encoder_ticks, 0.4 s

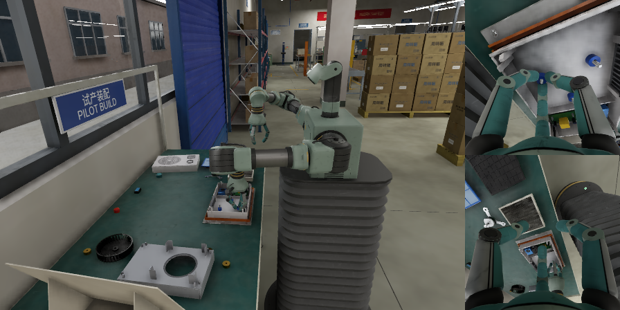R joints 105 75 -84 133 -119 128 66, 324 -344 1047, 0 0 -100, -63 78 0, 53, tips 0 -34 147, 30 17 147, -30 17 147. L joints 93 15 -111 113 -119 83 85, 392 19 854, -1 0 -100, 99 17 -1, 11, tips 0 13 146, 13 -7 146, -11 -6 146. Torso joints 359. Base. Camera 257 1143 1545, 13 -92 -36, -99 -12 -3
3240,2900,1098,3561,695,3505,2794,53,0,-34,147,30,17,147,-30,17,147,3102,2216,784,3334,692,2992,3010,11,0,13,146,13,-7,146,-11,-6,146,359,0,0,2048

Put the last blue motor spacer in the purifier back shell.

3240,2901,1098,3561,695,3505,2794,53,0,-34,147,30,17,147,-30,17,147,3091,2215,778,3328,681,2986,3013,0,0,6,142,2,-1,140,0,-2,141,359,0,0,2048
